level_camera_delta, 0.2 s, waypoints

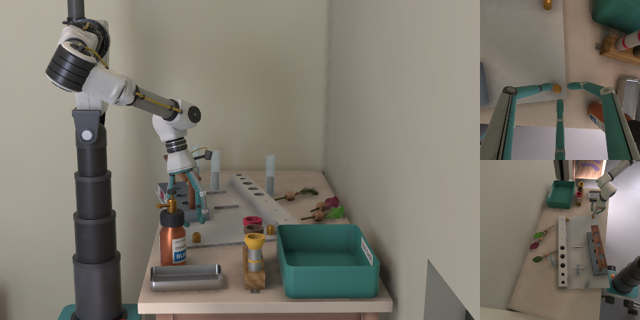R -121 634 1889, 25 96 -15, -30 -7 -95, 38, tips 0 -25 200, 22 12 199, -22 13 200. Base. Camera 705, 0 24 97, 100 0 0

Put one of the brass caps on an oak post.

R500512500501500500501t500500500i500500500m500500501 B500500500
